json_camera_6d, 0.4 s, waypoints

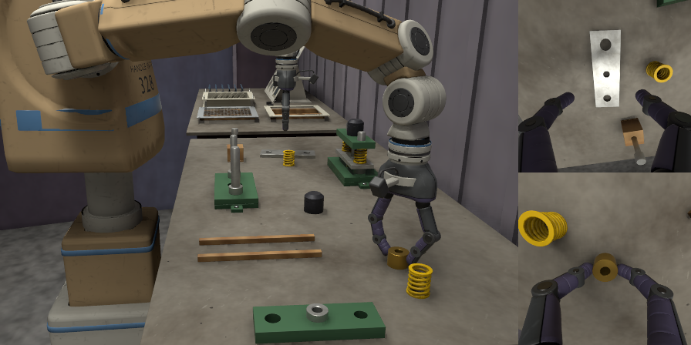R 218 123 738, 0 95 30, -66 -22 72, 28, tips 0 -22 146, 0 23 147. L 76 -142 1345, 0 96 30, -8 29 -95, 79, tips 0 48 146, 0 -48 147. Base. Camera 360, 0 -95 -30
{"right": {"position": [0.218, 0.123, 0.738], "rotation": [-0.751, 0.197, -0.631, -0.661, -0.224, 0.716], "gripper": 0.028, "thumb": [0.000, -0.022, 0.146], "index": [0.000, 0.023, 0.147]}, "left": {"position": [0.076, -0.142, 1.345], "rotation": [0.997, 0.020, -0.077, -0.079, 0.295, -0.952], "gripper": 0.079, "thumb": [0.000, 0.048, 0.146], "index": [0.000, -0.048, 0.147]}, "base": [0.000, 0.000, 0.000]}

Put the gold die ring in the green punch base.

{"right": {"position": [0.218, 0.123, 0.738], "rotation": [-0.750, 0.197, -0.631, -0.661, -0.223, 0.716], "gripper": 0.010, "thumb": [0.000, -0.002, 0.138], "index": [0.000, -0.006, 0.134]}, "left": {"position": [0.076, -0.142, 1.345], "rotation": [0.997, 0.020, -0.077, -0.079, 0.295, -0.952], "gripper": 0.080, "thumb": [0.000, 0.048, 0.146], "index": [0.000, -0.048, 0.146]}, "base": [0.000, 0.000, 0.000]}
